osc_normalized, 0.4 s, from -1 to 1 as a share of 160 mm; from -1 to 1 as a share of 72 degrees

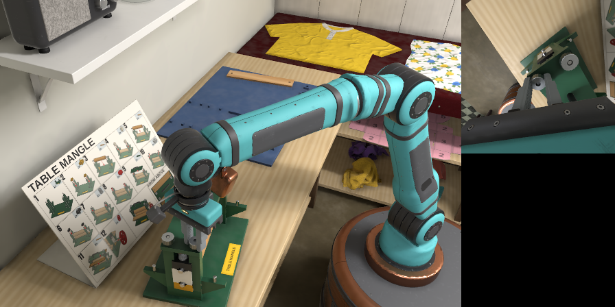R 573 618 205, 0 0 -100, 96 -29 0, 23. Base. Camera 299 1205 934, 25 -75 -61, -94 -33 1

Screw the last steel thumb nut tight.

[0.002, -0.002, 0.000, 0.002, -0.003, 0.362, 0.31, 0.000, 0.000, 0.000]
